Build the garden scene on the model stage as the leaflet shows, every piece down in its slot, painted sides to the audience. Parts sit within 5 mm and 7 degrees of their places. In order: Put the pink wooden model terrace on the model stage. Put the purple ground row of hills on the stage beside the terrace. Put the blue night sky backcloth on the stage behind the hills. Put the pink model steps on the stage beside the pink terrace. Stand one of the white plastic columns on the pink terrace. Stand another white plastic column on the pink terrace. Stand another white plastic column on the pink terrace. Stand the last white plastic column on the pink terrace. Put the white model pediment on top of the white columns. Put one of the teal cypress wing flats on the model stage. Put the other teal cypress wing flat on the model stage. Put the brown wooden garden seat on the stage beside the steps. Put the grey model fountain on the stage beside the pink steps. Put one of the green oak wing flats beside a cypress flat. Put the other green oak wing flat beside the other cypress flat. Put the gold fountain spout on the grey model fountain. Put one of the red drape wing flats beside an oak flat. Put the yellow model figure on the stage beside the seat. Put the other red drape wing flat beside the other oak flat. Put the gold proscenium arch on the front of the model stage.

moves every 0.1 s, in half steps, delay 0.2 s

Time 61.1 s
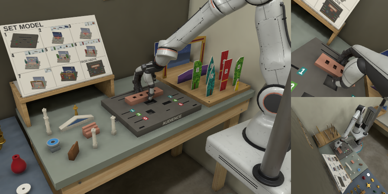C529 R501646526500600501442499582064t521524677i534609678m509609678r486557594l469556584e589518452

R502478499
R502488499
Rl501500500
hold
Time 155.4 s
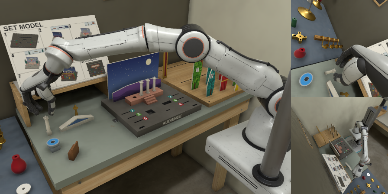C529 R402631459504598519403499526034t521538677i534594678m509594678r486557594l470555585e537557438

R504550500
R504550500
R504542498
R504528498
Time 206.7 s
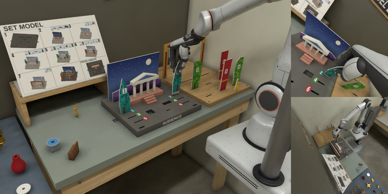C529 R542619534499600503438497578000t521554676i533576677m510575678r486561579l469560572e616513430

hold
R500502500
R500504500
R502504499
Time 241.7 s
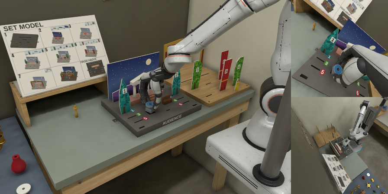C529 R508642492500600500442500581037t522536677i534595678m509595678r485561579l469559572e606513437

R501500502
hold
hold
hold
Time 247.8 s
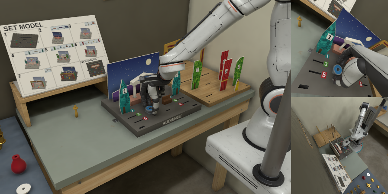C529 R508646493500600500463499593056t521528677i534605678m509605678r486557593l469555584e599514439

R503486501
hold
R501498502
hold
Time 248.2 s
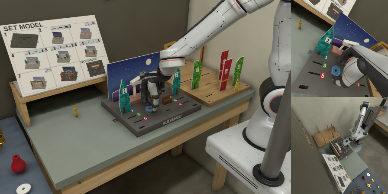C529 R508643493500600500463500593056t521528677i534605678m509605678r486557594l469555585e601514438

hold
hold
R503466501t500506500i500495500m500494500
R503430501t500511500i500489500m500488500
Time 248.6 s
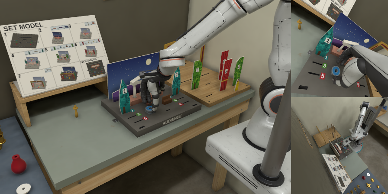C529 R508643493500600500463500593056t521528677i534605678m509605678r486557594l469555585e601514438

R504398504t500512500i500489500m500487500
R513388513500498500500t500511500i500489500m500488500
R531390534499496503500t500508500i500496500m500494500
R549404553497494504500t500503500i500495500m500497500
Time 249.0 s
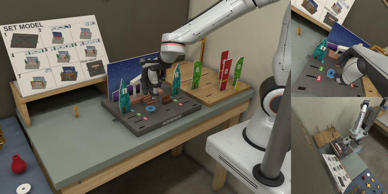C529 R509624494499600501463499593029t522541677i534592678m509591678r486557594l469555585e613512434

R567430571496492504500t500498500i499500500m500499500
R580452583496492506500t500504498i499496499m500496498r500500499l501500499
R584466586498492505500t500502500i500499500m500499500r500499500l501500500
R581470585500492504500t500504499i500498500m500498499r500500499l501500499
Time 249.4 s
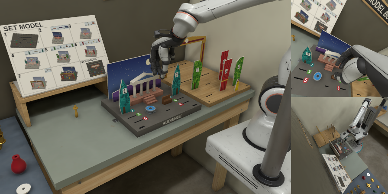C529 R522608508495600497457501591022t522544676i533588678m509587678r486557593l470555585e625514426

R579474581499492503500t501510498i500496499m499496499r500501497l500501497
R580476583497492504500t500499500i500500501m500501500r500500501l500500501
R581474585498492505500t500499500i500500501m500501500r500500501l500500501
R583474584498492505500t499494502i500502501m500504501r500500502
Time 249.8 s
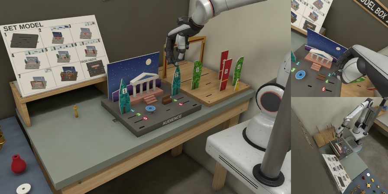C529 R539602525491599494451501587011t522551675i533585677m509584677r486558592l470556583e623514421

R584474586497490504500
R584476586497490504500
R580494583499492503500
R574526575499492503500
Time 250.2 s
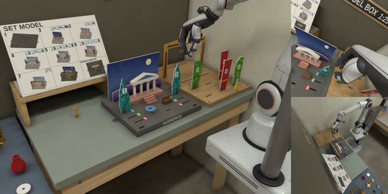C529 R556596543486599490445501583020t521545677i533587678m509587678r486557594l470556584e616513428

R554550553499494503500
R527558527
R509546504
R500522496
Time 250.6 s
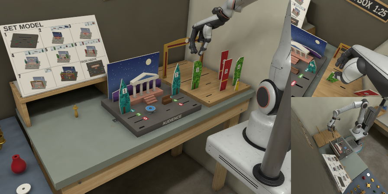C529 R568604555484598488441500581020t521545677i533587678m509587678r486557594l470556584e613513441

hold
hold
hold
hold
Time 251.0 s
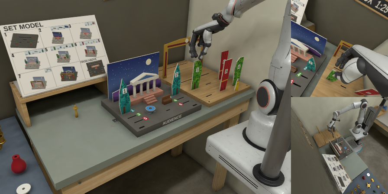C529 R568607555484598489441500581020t521545677i533587678m509587678r486557594l470556584e613513441

hold
R501500497
hold
hold
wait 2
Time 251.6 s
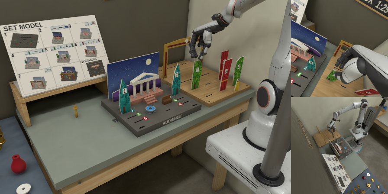C529 R568608555485598489441500581020t521545677i533587678m509587678r486557594l470556584e613513441

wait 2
R499516498498498501500
R499532498
R502536499
R502528499
hold
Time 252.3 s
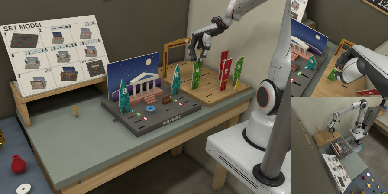C529 R568613555484598488441500580020t521545677i533587678m509587678r486557594l470556584e613513443

R499504498
hold
hold
R502498499
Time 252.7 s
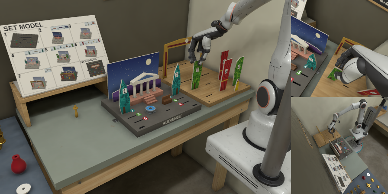C529 R568615555484598488441500581020t521545677i533587678m509587678r486557594l470556584e613513444

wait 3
Rt500506500i500494500m500496500
hold
Rt500506500i500493500m500495500
Rt500505500i500493499m500495500
Rt500505500i500493499m500495500
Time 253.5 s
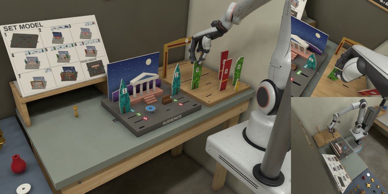C529 R568615555484598488441500581009t522551677i533581679m509583678r486557594l470556584e613513444

Rt500505500i500494500m500495500
Rt500500499i500500499m500495500
Ri500501499m500495500
Rt500507498i499496499m500499499
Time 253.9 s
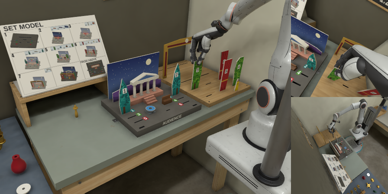C529 R568615555484598488441500581002t522553677i534576679m509577678r486557594l470556584e613513444

Rt501515497i499492499m500498498r500500497l501500497
Rt501520494i498490497m500496496r500500496
Ri497489496m500493496r500500496l501501496
R502490499r500500496l501501496
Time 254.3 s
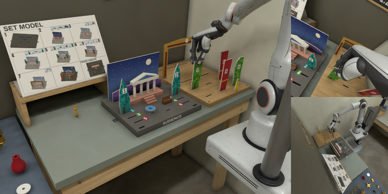C529 R568615555484598488441500581000t522555677i534576679m509577678r486557591l470556582e613513444

R500472500m499493497r500500496
R495450489500498500500t502517494r500501496l500501497
R486434471r500501496l500501497
R470442446
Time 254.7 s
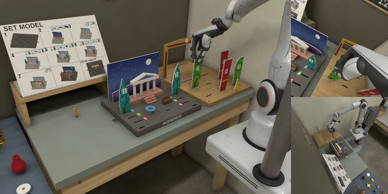C529 R567609554484598488440500580000t521555677i534575679m509577677r486558586l470557578e613513442

R454464418r499501496l500501497
R442484399500500500500
R441488396501498502500
R441488396r500502498l500501498
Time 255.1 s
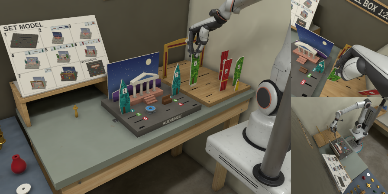C529 R558601538485598489441500580000t521555677i534575679m509577678r486559582l469558574e616513425

R438488399
R428488402
R423486409
R416486414499498503500
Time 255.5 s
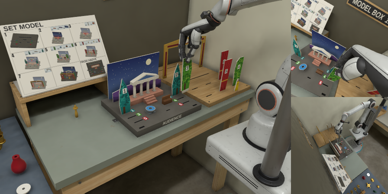C529 R544599516485598490440499580000t521555677i534575679m509577678r486560580l469559572e626516411

R410486420
R403488428
R398488435498498501500
R394488441
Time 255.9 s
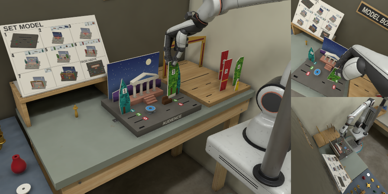C529 R524596499485598490440499580000t521555677i534575679m509577678r486560580l469559572e635517415

R392490445497498504500
R391494448
R392498447499498503500
R408518455
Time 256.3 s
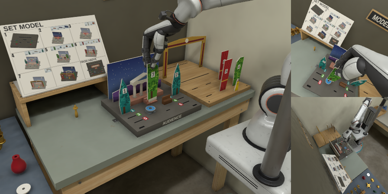C529 R501594487485598490440499580000t521555677i534575679m509577678r486560580l469559572e627514428

R432552467
R462566483
R487558496
R499536503
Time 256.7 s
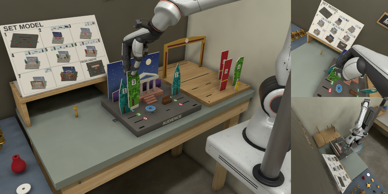C529 R485602480486599491439499579000t521555677i534575679m509577678r486560580l469559572e614512434

R504516503499500503500
hold
hold
Rt503517495i498488496r499501499
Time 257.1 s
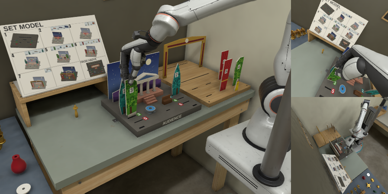C529 R485607480484598490439498579000t521555677i534575679m509577678r486560580l469559572e613512434

hold
hold
R504498504
hold
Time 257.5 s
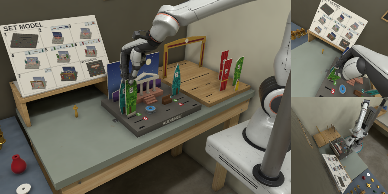C529 R485607480484598490439498579000t521555677i535574679m509577678r485561579l469560572e613512434

hold
hold
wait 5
R503500501500506500500
R503500501498510501500t504517494i496489495m500494497
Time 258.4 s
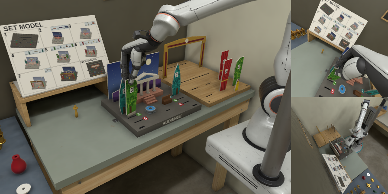C529 R485607480484598490439498579000t521555677i535574679m509577678r485561579l469560572e613512434

R503500501497512499500
R501500502497512499500
R501500502499512498500
R503500501499512498500
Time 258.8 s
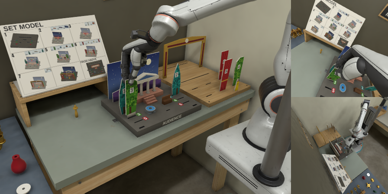C529 R485608480483598490446499584000t521555677i534574678m509578678r485561579l469560572e612512434

hold
R503500501500502500500
hold
hold
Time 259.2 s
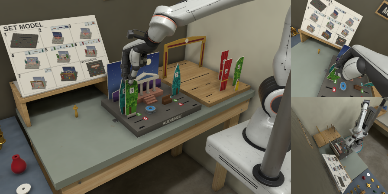C529 R485608481484598491451500587000t521555677i534574678m509578678r485561579l469560572e611513435

hold
hold
hold
R504498498
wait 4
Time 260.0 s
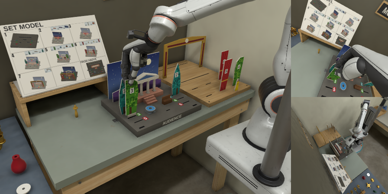C529 R485608480484598491451500587000t521555677i534574678m509578678r485561579l469560572e611513434

Rt505517495m499493497
hold
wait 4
Rt502518494i498491497
R500500500501500497500
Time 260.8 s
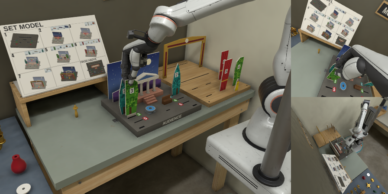C529 R485608480484598491451500587000t521555677i534574678m509578678r485561579l469560572e611513434

R500502500
hold
R503500501
R503502501
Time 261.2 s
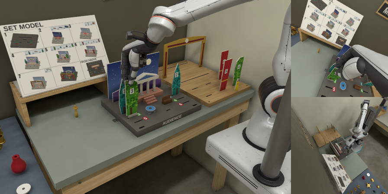C529 R485608480485598491451500587000t521555677i534575679m509578678r485561579l469560572e610513435

R503502501
R503502501
R503502501
R503504501
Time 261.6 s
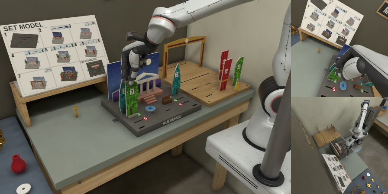C529 R485609480485598491451500587000t521555677i534575679m509578678r485561579l469560572e610513435

R503506501
R504510500
R504514500
R503498501500500500500
hold
R500500500
